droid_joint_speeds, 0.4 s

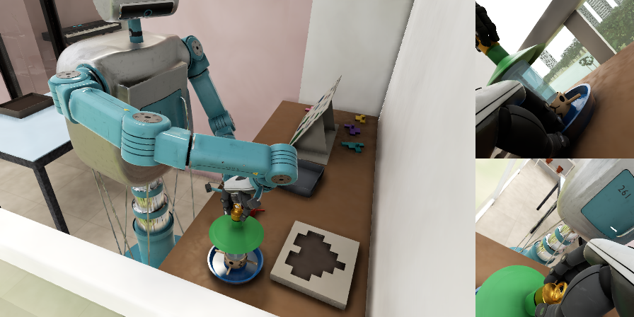R joints 95 18 -103 49 125 -106 -134, 496 -179 200, 0 2 -100, -97 25 0, 23, tips 16 29 124, 24 66 125, 6 67 125. L joints 29 10 -59 82 29 -20 -4, 450 -116 21, 28 -42 -87, -48 72 -50, 0, tips 16 -42 124, 21 -55 125, 5 -54 125. Torso joints 350. Base. Camera 767 -711 757, -38 74 -55, 88 47 3

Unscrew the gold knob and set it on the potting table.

[0.06, -0.23, -0.13, 0.14, -0.55, -0.27, -1.20, 0.90, 0.002, -0.033, 0.011, 0.003, 0.017, 0.005, 0.001, 0.018, 0.005, 0.00, 0.00, 0.00, -0.01, 0.00, 0.01, 0.00, 1.00, 0.000, 0.000, 0.000, 0.000, 0.000, 0.000, 0.000, 0.000, 0.000, 0.002, 0.000, 0.000, 0.000]
